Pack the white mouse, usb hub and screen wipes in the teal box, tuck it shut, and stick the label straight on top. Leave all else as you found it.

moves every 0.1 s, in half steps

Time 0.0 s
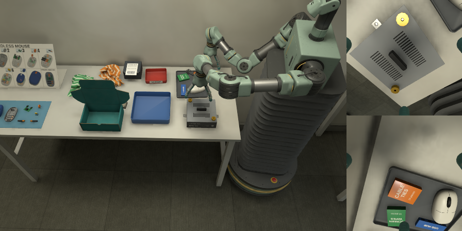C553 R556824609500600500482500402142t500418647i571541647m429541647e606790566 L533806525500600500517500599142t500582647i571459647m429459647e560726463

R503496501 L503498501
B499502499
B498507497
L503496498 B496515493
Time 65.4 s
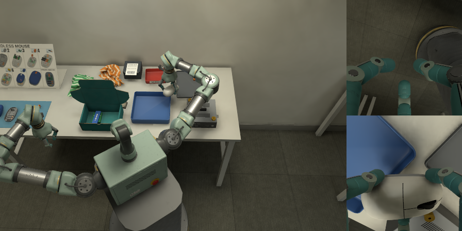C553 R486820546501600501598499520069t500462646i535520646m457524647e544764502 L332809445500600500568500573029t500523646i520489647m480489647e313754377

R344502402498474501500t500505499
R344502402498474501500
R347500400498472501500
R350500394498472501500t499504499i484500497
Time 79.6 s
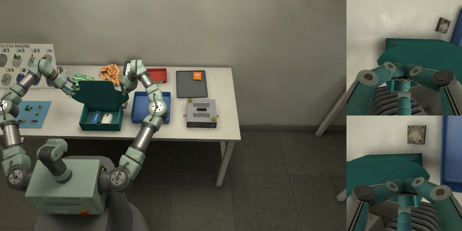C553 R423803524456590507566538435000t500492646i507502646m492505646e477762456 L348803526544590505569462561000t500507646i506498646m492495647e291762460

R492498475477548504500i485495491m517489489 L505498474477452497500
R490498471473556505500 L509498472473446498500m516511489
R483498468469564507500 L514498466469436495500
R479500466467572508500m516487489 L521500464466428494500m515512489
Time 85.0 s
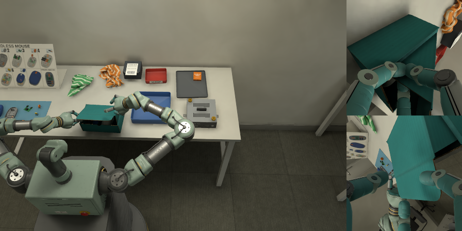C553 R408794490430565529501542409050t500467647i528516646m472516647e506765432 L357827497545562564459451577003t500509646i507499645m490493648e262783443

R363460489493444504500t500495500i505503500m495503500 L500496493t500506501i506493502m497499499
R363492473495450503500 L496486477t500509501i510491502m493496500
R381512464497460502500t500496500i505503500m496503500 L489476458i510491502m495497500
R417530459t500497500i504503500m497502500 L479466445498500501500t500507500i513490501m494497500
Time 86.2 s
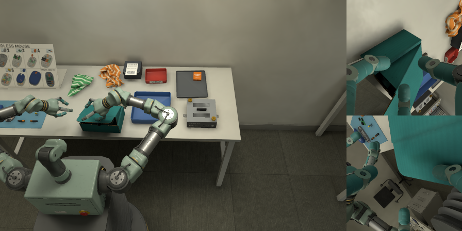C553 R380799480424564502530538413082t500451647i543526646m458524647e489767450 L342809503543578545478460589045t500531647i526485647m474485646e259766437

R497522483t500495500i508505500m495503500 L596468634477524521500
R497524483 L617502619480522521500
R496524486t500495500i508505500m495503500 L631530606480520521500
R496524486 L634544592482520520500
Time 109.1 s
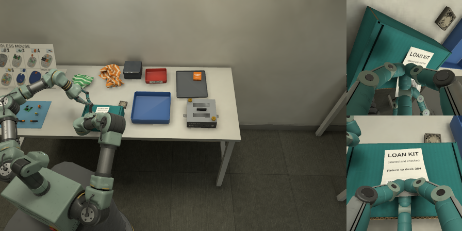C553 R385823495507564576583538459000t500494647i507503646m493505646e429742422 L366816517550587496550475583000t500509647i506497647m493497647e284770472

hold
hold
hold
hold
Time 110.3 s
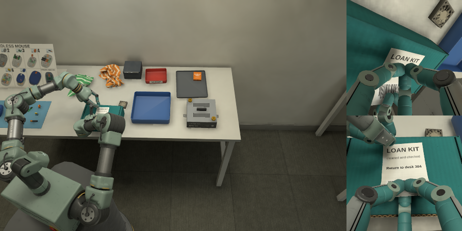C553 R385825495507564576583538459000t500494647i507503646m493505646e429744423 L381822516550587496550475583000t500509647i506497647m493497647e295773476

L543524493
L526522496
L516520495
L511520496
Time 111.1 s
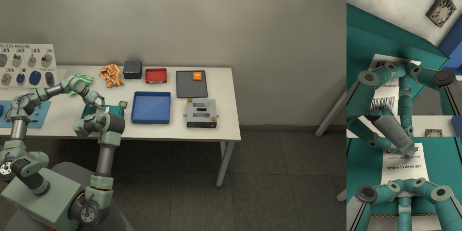C553 R385825495508564576583538459000t500493647i507503646m493505646e429744423 L387828516550586496550475583000t500509647i505498646m493498647e300776477

R501494497t500499500i501500500m499500500
R501492497t500498500i502501500m498501500 Li497502498m505503497
R502490496t500500499i500500499m500500499
Rt500499500i501500500m499500500 Lm505503497
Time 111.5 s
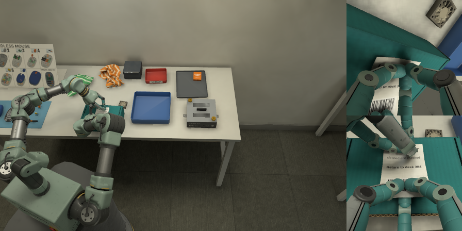C553 R385825495507564576583538459003t500492647i508504646m491506647e429743423 L388828516550586496550475583000t500509647i505498646m493498647e300776477

R503490498t500496500i503502500m497502500 L502506496t500497498i497501499
R501490497t500485500i511506501m488507500 Lm504503497
R501490497t500494499i503502500m494503499 Li498501499
Rt500491500i508505501m489506499
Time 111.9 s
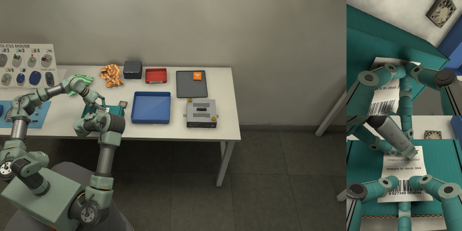C553 R385824495508564576583538459020t500482647i515508647m484510647e429743423 L388828516550586496550475583000t500509646i504497645m492498647e300776477

R500492493t500492500i508505500m487506498
R499492491m487506498
R499494487t500496500m490505499
R500496484
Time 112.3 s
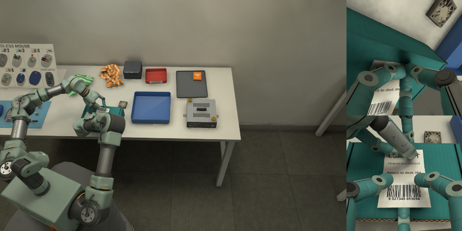C553 R385823495508564576583538459039t500474647i522512647m473515645e429742422 L388828516550586496550475583000t500509646i504497645m492498647e300776477

R499498482m497502500 Li500502499
R499498479500500500500 Lm504503497
R499496479m500500501
R499496479m504498501
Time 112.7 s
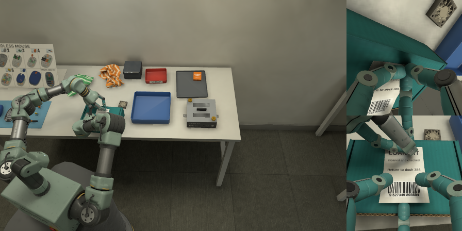C553 R385823492508564576583538460041t500474647i523513647m470517645e429741422 L388829515550586496550475583000t500509646i504497645m492498646e301776477

R498496478m507497501 Lm504502498
R499496470
R498496462m504498500 Lt500498499
R497504453496498500500m502499500 Li500501500
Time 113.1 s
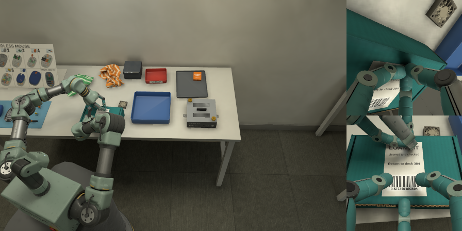C553 R384823488507564576583538460037t500474647i523513647m477514646e429740421 L388829516550586496550475583000t500509646i504497644m491498647e301776477

R496516446491498501500
R496524446487498501500
R496528451485498502500
R498520466
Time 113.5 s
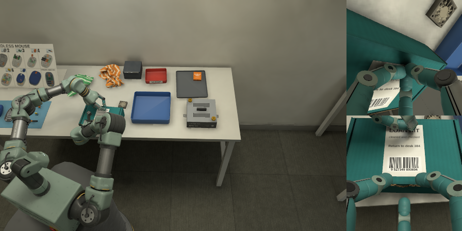C553 R384826481506568573583537458036t500474647i523513647m478513646e430740421 L388829516550586496550475583000t500509646i504497644m491498647e301776477

R499512479 Lm504502498
hold
R500500496
Lm503503498
hold
R501500497 Li501501500
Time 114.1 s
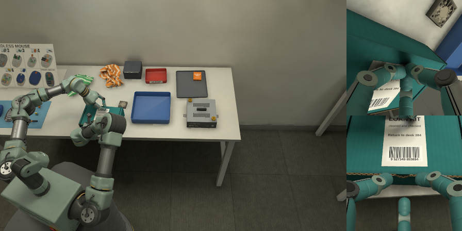C553 R383828478506570571583536458036t500474647i523513647m478513646e431740421 L388829516550586496550475583000t500509646i504497644m491498647e301776477

R497512490500504500500e487506505
R495528484500506500500
R495548487 Lt500498498
R497560495 L497504495
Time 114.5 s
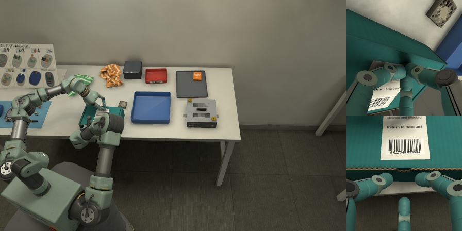C553 R383832477507570571582536456036t500474647i523513647m478513646e428742422 L388829516550586496550475583000t500510646i504497644m491499646e301776477

R501554506 L497504483
R501540513 L497504467
R503522512 L495504452t500497499
L495504440
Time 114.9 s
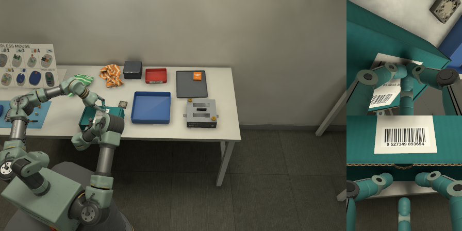C553 R383839479508570571582536455036t500474647i523513647m478513646e427748425 L388829512550586496550474583000t500511646i505499644m491499646e298776477

L494504436
L493504434
L493504434
L493504434m504501498
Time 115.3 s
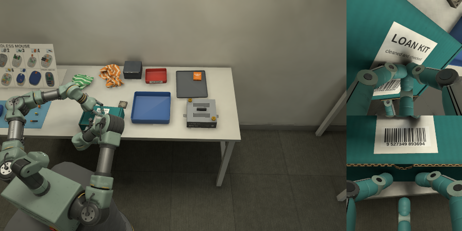C553 R383839479508570571582536456036t500474647i523513647m478513646e427749426 L387829503550587497550474583000t500510646i505499644m491499646e293776476

L493504437
L494502436
L494502439
L493502441
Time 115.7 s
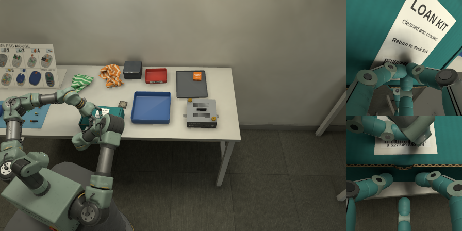C553 R383839479508570571582536456036t500474647i523513647m478513646e427749426 L386829494550587497550474583000t500510646i505499644m492499646e290776475

L495502456
Li500499500e495498499
hold
hold
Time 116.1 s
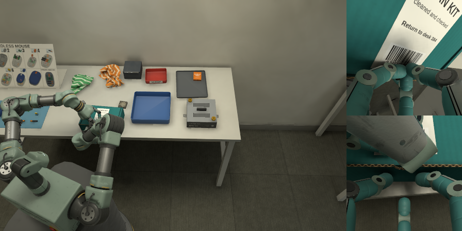C553 R383839479508570571582536455036t500474647i523513647m478513646e427748426 L385829490550587497550474583000t500510646i505498644m492499646e288775474

hold
hold
R500494488 L498482497
R502486480 L490462499m504502498
R510472478 L464444510t500498499
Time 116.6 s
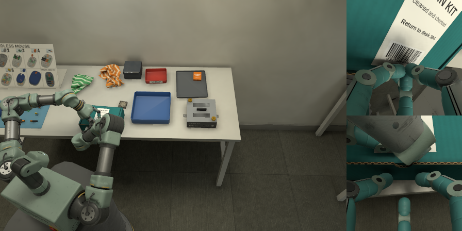C553 R383839478508570571582536455036t500474647i523513647m478513646e427748425 L385827490550587496550475583000t500510646i506497645m492498646e288774474

R523456477 L432434522t500498499
R549432480e548444460 L398430533t500501500i505497502m500500501
R573412482 L376428542i504497502
R599396487 L364426546
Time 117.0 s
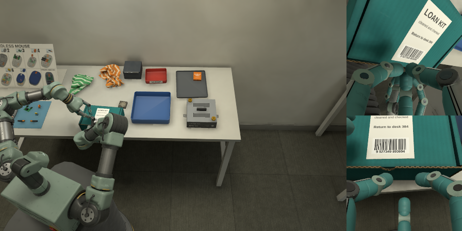C553 R390829475508570571582536456036t500474647i523513647m478513646e433740421 L370817496550587496550475583004t500511646i509495646m492498647e278771470

R618392490 L360424546i501499501
R627394494 L362426545t500499500i500500501m501500499
R626402497t500496500i504503500m496502500 L365430543t500506500i506497500m493495499e440478459
R608416498t500487500i511507500m489506500 L386442535t500515501i512493500m485491500
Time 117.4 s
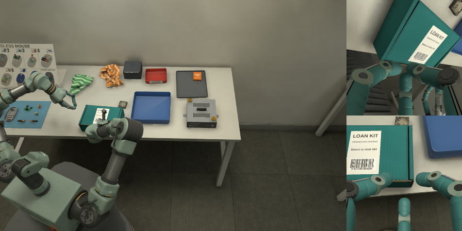C553 R409813475508570571582536456041t500471647i524514647m476514646e451730406 L348806503550587496550475583010t500514646i512493647m489496646e266768463

R585436498t500480500i517510500m482510500e558470430 L410454528t500522500i518490499m479487500
R553458499t500476500i522512500m478512500e533480457 L445470517t500524500i522488500m477486500
R530476499t500475500i523513500m477513500e514490480 Lt500525500i523487500m477486500
Rt500475500i524514500m476514500e506498494 L489492502t500525500i523486500m477486500
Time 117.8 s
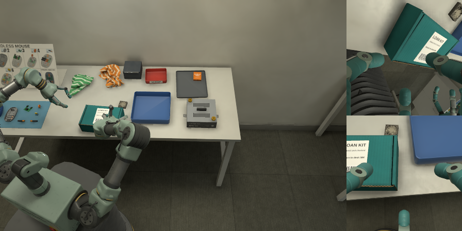C553 R417807475508570571582536456100t500441647i550528647m450528647e459726397 L339802506550586496550475583071t500545647i537479647m462480647e261766459

Rt500474499i524514499m476514499 Lt500525500i523486500m477486500
Rt500481499i517510499m483510499 Lt500525500i524486500m477486500
Rt500490500 L501496497t500525500i524487500m477486500
Rt500496500i503502500m497502500 Lt500515500i515491499m485490499
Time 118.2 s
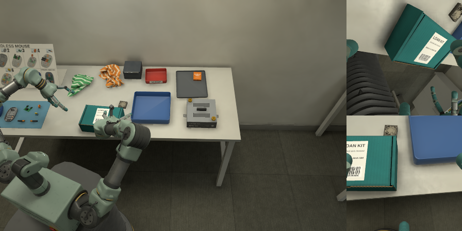C553 R418807475508570571582536456142t500418647i571540646m429541646e459726397 L339802506550587496550475583140t500578647i568461647m433462647e261766459

Lt500507499i507496499
Lt500503499
Lt500502500
Rt500501500 Lt500501500
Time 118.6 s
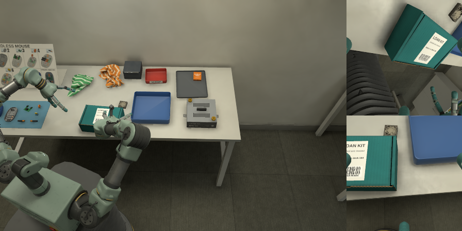C553 R418807475508570571582536455142t500417647i571541647m429541647e459726397 L339802506550587496550475583142t500583647i571459647m430459646e261766459

hold
hold
hold
hold
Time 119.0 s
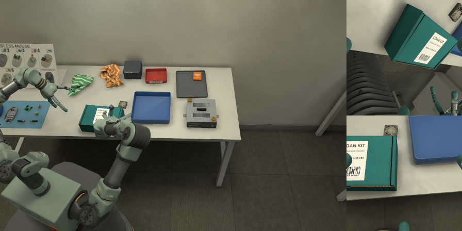C553 R418807475508570571582536455142t500418647i571541647m429541647e459726397 L339802506550587496550475583142t500582647i571459647m430459646e261766459

hold
hold
hold
hold
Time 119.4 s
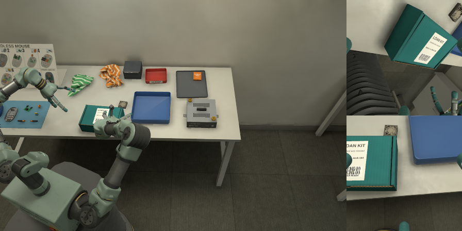C553 R418807475508570571582536455142t500418647i571541647m429541647e459726397 L339802506550587496550475583142t500582647i571459647m430459646e261766459

done
